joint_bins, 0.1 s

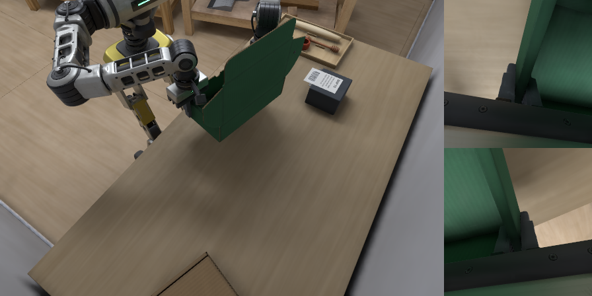R joints 93 33 -82 93 -87 100 62, 467 -132 1012, 0 0 -100, -3 -100 0, 10. L joints 106 30 -101 83 -77 89 -128, 504 138 1015, 1 0 -100, 0 -100 0, 9. Torso joints 402. Base. Camera 947 -458 1696, -39 37 -84, 69 72 0

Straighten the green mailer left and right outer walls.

122 128 125 129 123 122 128 17 122 128 126 130 123 122 129 15 128 128 128 128
